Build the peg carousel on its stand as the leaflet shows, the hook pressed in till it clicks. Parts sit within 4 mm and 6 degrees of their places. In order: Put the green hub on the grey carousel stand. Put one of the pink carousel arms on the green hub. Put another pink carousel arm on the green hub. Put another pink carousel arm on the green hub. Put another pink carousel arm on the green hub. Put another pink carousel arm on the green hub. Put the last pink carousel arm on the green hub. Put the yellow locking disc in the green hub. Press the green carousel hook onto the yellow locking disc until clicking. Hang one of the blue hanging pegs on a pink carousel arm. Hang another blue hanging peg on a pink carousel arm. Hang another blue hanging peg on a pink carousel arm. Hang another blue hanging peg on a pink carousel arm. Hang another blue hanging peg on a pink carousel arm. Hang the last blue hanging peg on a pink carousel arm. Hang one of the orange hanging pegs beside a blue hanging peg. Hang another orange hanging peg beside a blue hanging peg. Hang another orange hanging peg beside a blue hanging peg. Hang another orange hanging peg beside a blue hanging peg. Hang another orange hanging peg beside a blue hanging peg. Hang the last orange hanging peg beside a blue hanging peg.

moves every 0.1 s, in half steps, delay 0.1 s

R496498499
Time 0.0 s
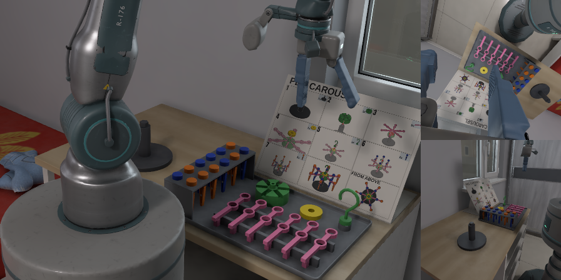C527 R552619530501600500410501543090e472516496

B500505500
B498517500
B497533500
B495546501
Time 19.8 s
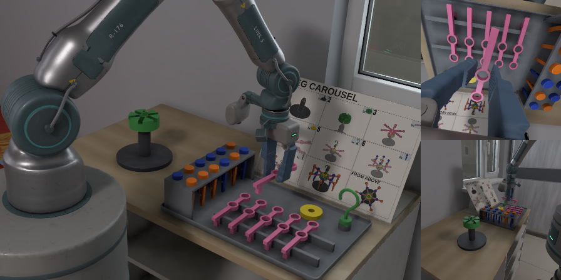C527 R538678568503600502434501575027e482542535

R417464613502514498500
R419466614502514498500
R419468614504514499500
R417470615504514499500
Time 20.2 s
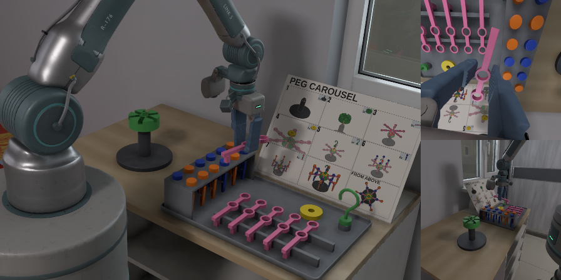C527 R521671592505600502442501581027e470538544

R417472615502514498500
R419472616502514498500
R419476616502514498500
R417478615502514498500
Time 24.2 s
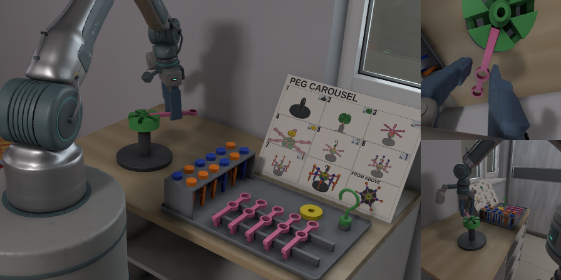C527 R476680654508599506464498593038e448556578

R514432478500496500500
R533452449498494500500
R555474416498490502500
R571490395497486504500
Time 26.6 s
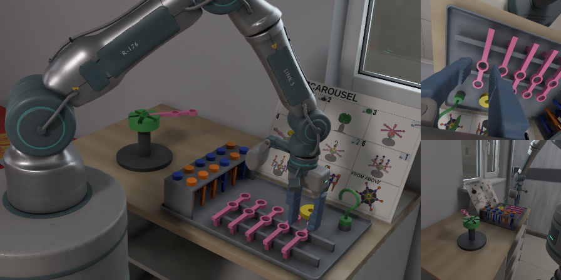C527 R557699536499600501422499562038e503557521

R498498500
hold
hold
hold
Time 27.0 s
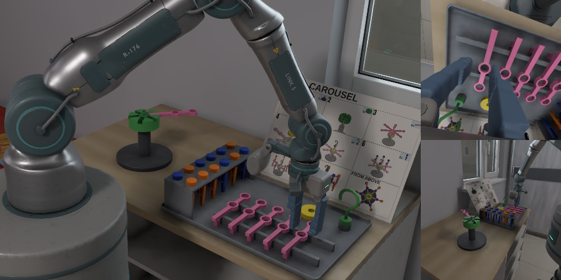C527 R557699536500600500422500563038e503557521

R496498501
hold
R496496501
hold
hold
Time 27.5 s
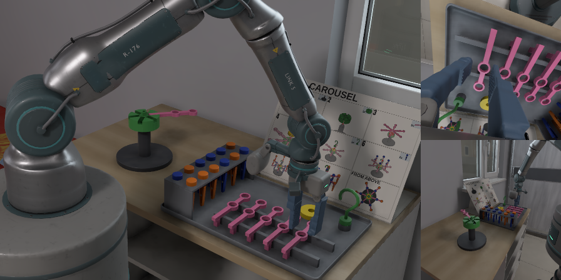C527 R557699537500600500422500563038e503557521

hold
R494514499500498500500
R492530499
R496536499
R500530498
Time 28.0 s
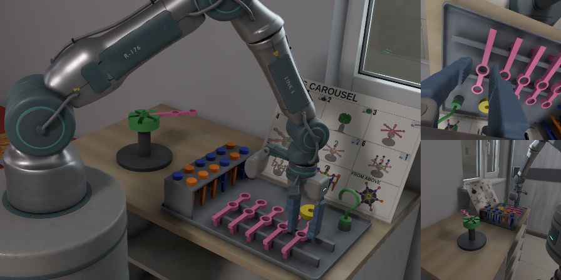C527 R556704537500600500421500562038e505561522

R498518498
R498504498
hold
hold
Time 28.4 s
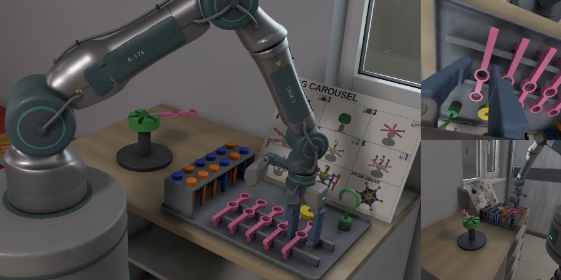C527 R556707536500600500421500562038e506563522

R498498500500500500481
hold
hold
hold
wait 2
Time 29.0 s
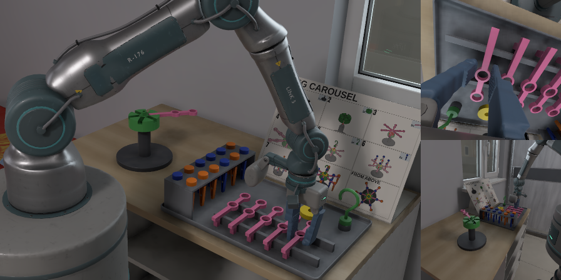C527 R556708536500600500421500562027e506563522

R498490500
R498462500
R493434503500498500500
R475422518500484500500
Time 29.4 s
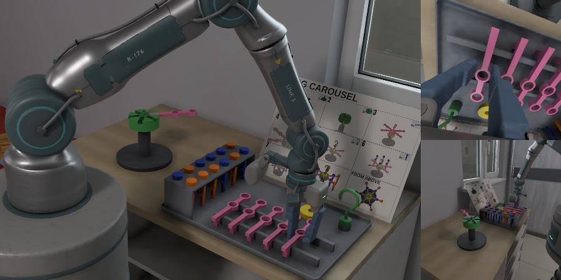C527 R557703537500600500421500562027e503558521

R449428538500468500500
R424436562500450498500
R405442577502438498500
R396448583504430501500
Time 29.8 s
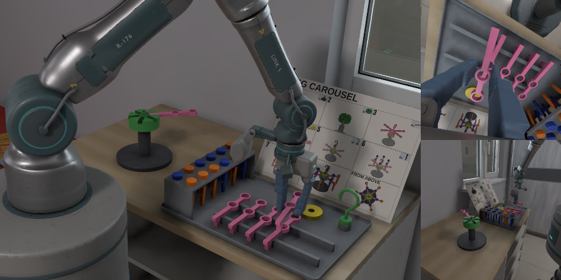C527 R545689546501600500407501538027e490545527

R394452583504428503500
R394458583504428503500
R392460584504430503500
R391462586504430503500
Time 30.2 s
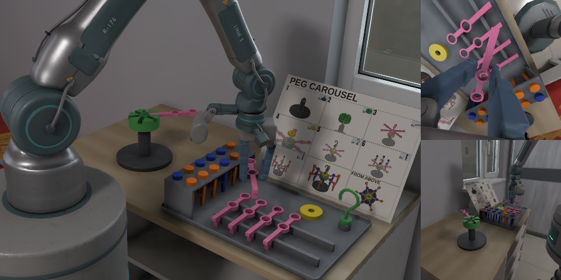C527 R522679564500600502401501486027e474535534

R391464586503430505500
R391466586503428505500
R389468586505428505500
R389470586505430505500
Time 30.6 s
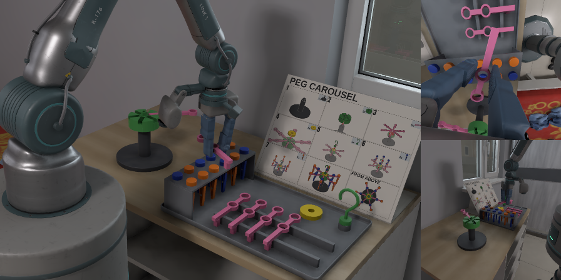C527 R499672582498600503421500439027e460530540

R389472586503430505500
R391472588503428505500
R391474590503428505500
R391478588501430504500
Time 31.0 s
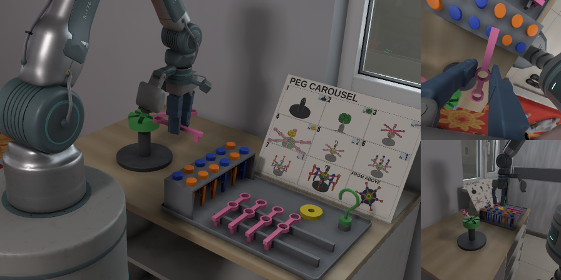C527 R476666600494600502462500407027e448529547

R391482588501430506500
R389486588501428506500
R391490586501432506500
R401500580501446504500
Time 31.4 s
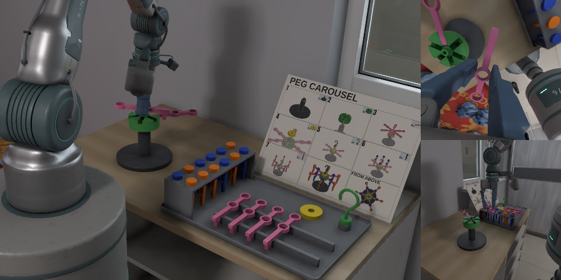C527 R453663619491600498514499401027e438533556

R414514570501462504500
R445530545502480502500
R476538520
R495524505
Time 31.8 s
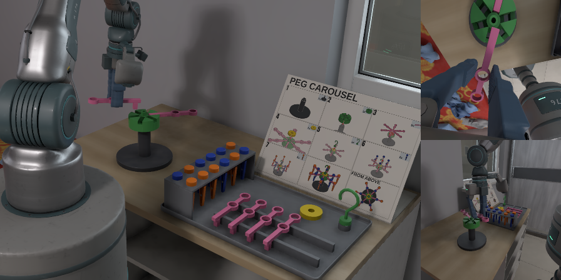C527 R437667631491599495537499407027e433539565

R500508498
R500498498
hold
hold
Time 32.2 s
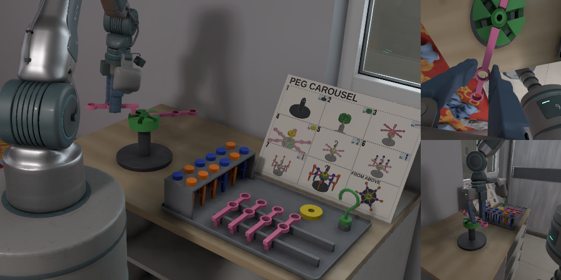C527 R437670632491599496536500407027e433540566

hold
R503498496
R505498497
hold
hold
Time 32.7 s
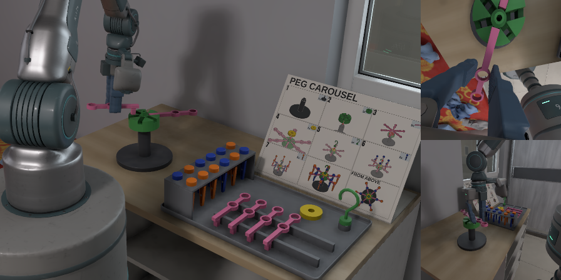C527 R437670632491599496536500407027e433540566

hold
R501502496498502500500
R501510496496504497500
R500520498
R498524498
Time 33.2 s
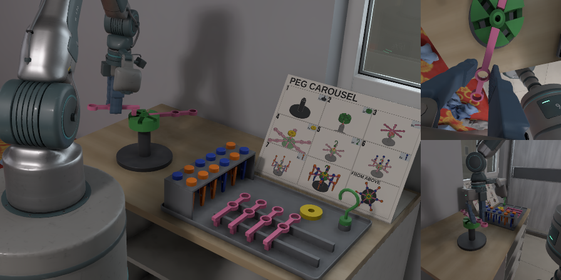C527 R437672631491599494535498406027e433541568

R499526496500500500500
R501524496
R501526496
R499524496
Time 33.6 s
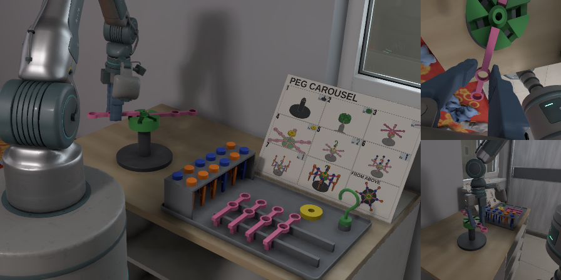C527 R437678631492599494535497406027e433544571

R499514496
hold
hold
R502498498500500500510
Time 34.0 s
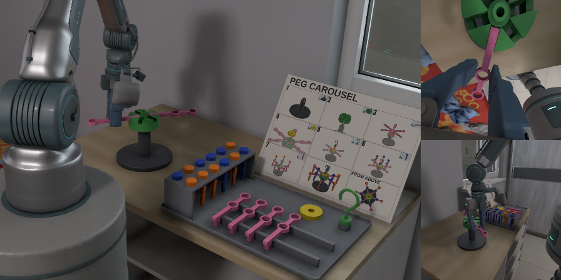C527 R437681631492599494535497406027e433545572

hold
hold
hold
R500492498
R501464496
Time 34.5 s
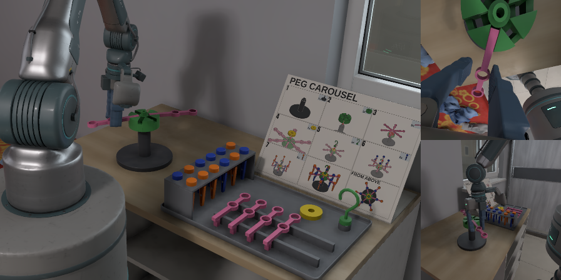C527 R437681631492599494535497406038e433545572

R506434491500502500500
R523432476500512500500
R546452459500526500500
R574476438500548498500
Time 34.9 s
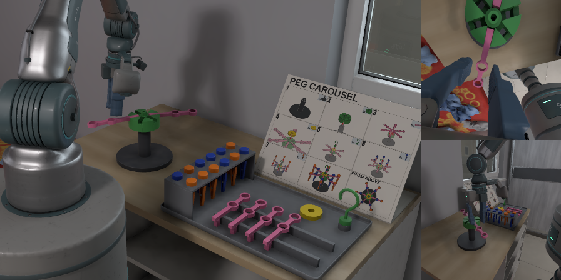C527 R440670628492600495529497404038e435538563

R597490422500566498500
R607500411500574498500
R607506409499576496500
R607512411499576496500
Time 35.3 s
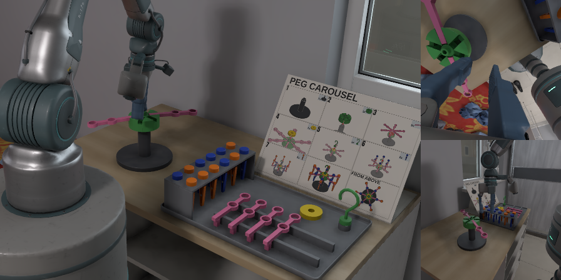C527 R461668612491600500481498402038e445532552

R607516411499576496500
R609518412497576495500
R607520411497576495500
R607524411497576495500
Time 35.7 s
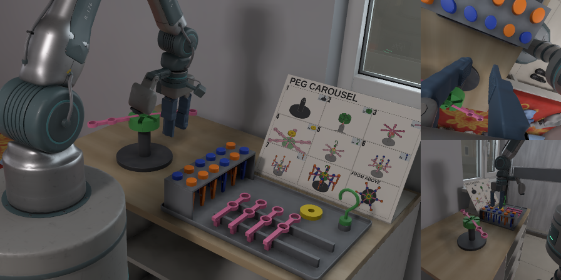C527 R484672594494600503432498427038e457531544

R607526413495578495500
R607528413494578497500
R607530413494576497500
R607532413495576495500
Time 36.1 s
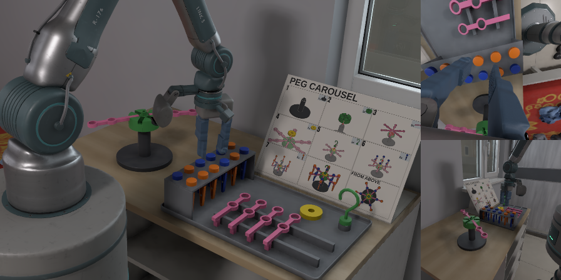C527 R507678576497600504403498476038e471535538

R604536415495576495500
R604538415494576497500
R602542417496576499500
R597548420496570499500
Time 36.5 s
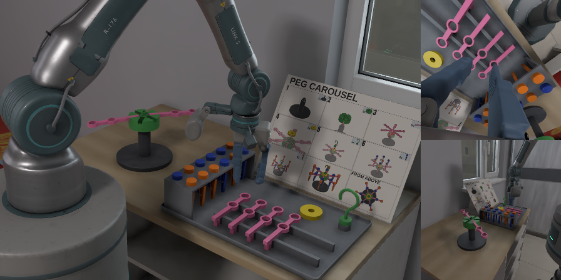C527 R530686558499600502405498531038e486543531

R588554428496560497500
R562554450496536497500
R533546471
R512526490
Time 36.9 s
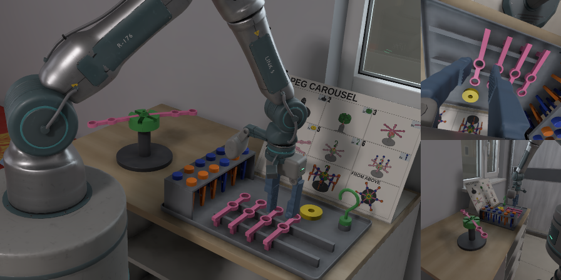C527 R546697545499600501422499563038e498553526

R502508498
hold
hold
hold
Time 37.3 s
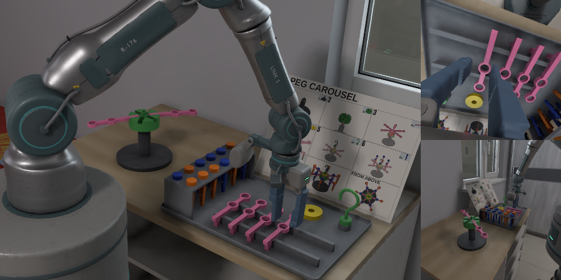C527 R547699544500600500422500562038e499554526

hold
R496498499
R494498501
hold
hold
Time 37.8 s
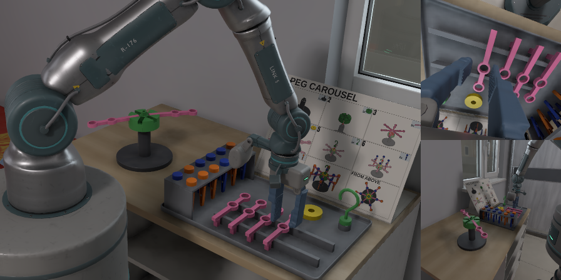C527 R547700544500600500422500562038e499554527

hold
R498512500
R496528499
R496536499
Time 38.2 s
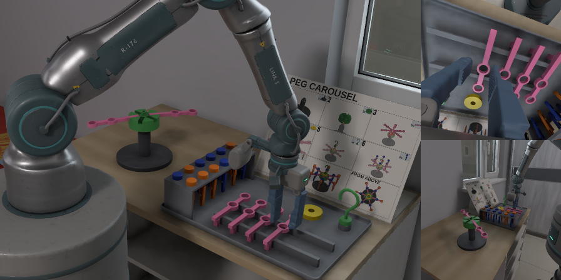C527 R546703544500600500422500562038e500557527

R500530498
R499518496
hold
hold
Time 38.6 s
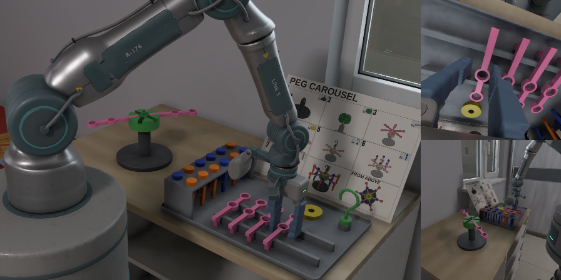C527 R547707544500600500422500562038e503560528

hold
R498498500500500500481
hold
hold
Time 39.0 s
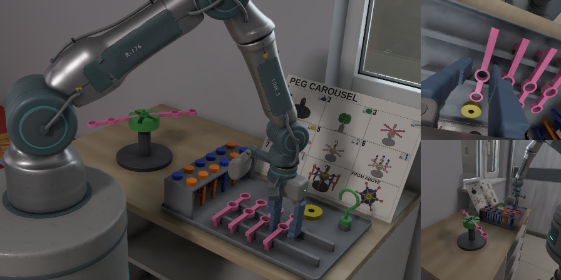C527 R547707544500600500422500562028e503560528

R498496500
R498492500
R498462500
R495432503
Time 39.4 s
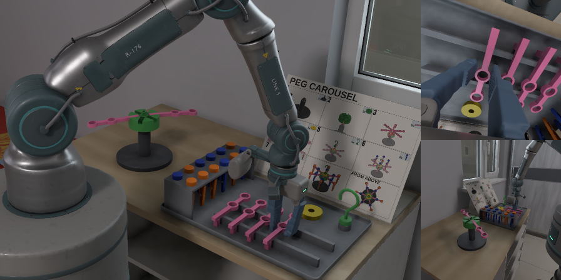C527 R547705544500600500422500562027e501558527

R480420523500496498500
R461428550500494498500
R442438577500490498500
R428444595502488500500
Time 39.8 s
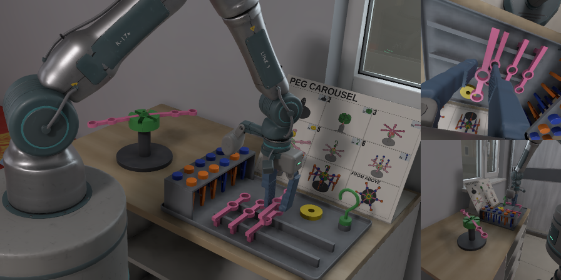C527 R540690554501600500419501559027e490546531

R421448604502486500500
R420452606504486501500
R420458606504486501500
R420460608504486499500
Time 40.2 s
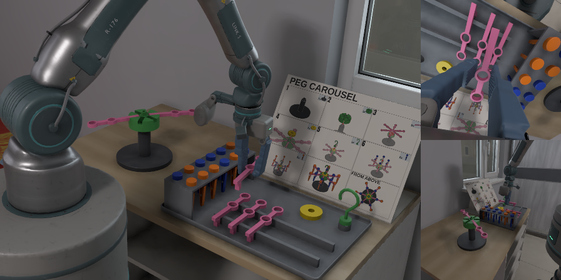C527 R523680576502600502414501550027e476539540

R420462610504486499500
R418464609504486501500
R418466609504486501500
R419468612504486501500
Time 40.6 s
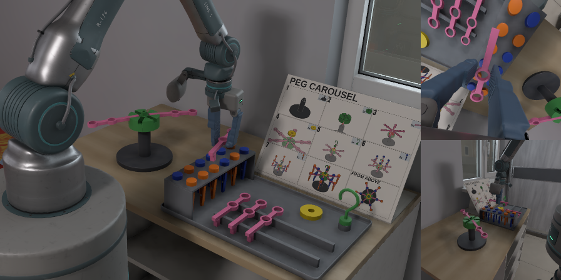C527 R506673599503600504409501541027e464537548

R417470611504488501500
R417472611504488501500
R417474611506486499500
R417476611506486499500
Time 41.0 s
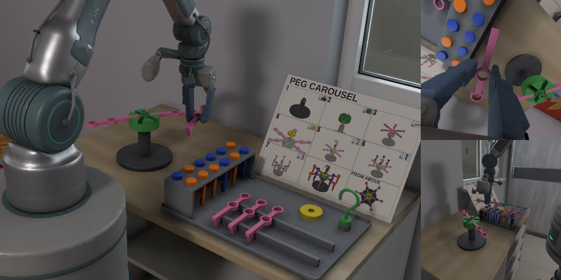C527 R488667623503600506405501532027e453538557

R417478613504486501500
R419480614504486501500
R419486614504486501500
R419490612506486501500
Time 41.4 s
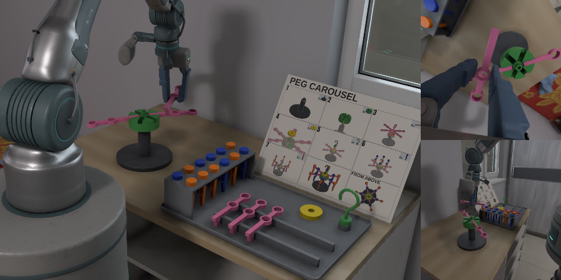C527 R471663646503600508403501523027e445543567

R425502603504488501500
R436512586504492501500
R460528554
R484536524
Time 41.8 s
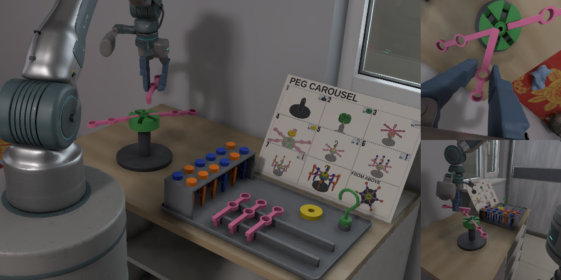C527 R457666664502600509401500517027e439553577

R499526504
hold
R501498496
hold
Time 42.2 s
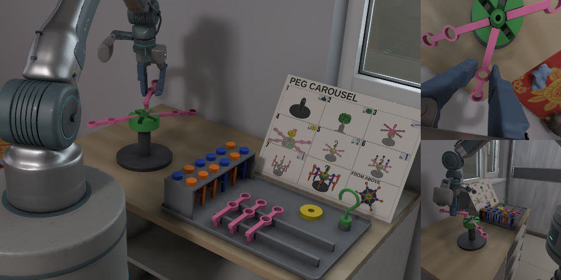C527 R457669665502599510401500517027e439555579

hold
hold
R503498496
R505498495
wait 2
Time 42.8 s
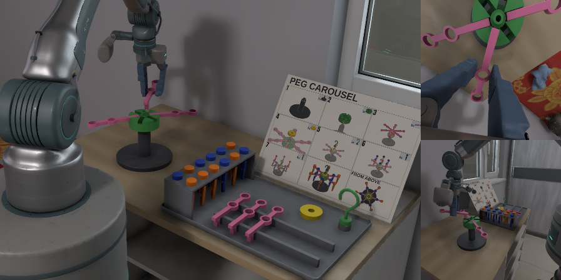C527 R457670665502599510401500517027e439555579

hold
R496502497500498502500
R494510497499498504500
R498518498499498504500
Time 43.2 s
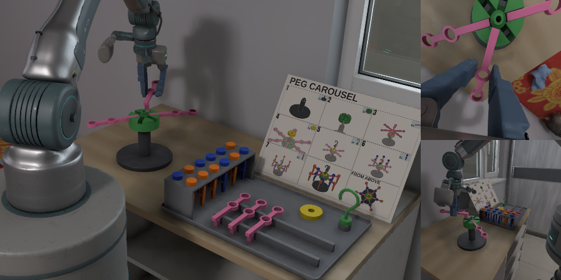C527 R457671665500600510401499516027e440556579

R500522498
R500524498
R501526496
R500528498502500500500
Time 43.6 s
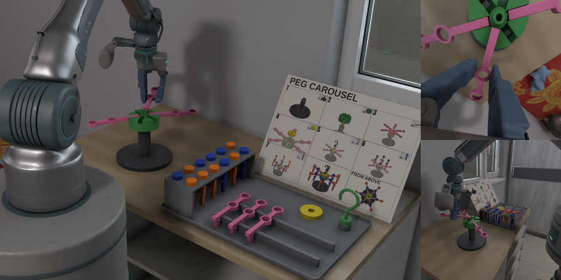C527 R457677665499600510401498515027e440559581

R500526498
R500514498
hold
hold
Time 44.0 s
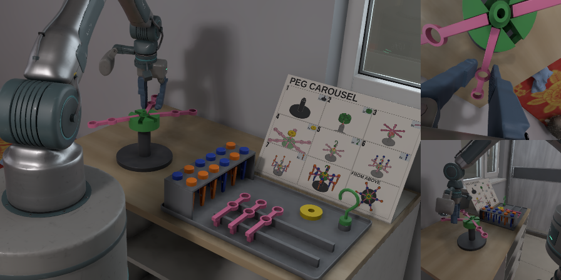C527 R457680665499599510401498515027e441560583

R501498496500500500510
hold
hold
hold
R500490498
